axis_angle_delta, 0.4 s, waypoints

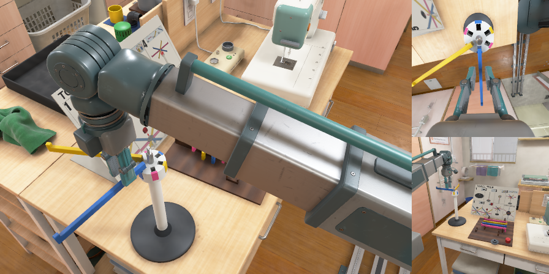R 669 84 311, -3 0 -100, -98 18 3, 20. Camera 360 331 808, 33 -58 -74, -87 -50 0

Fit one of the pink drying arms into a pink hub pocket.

position: -0.7 -7.6 3.6; rotation: -0.84 -0.53 -0.08 0.3; gripper: 1.7
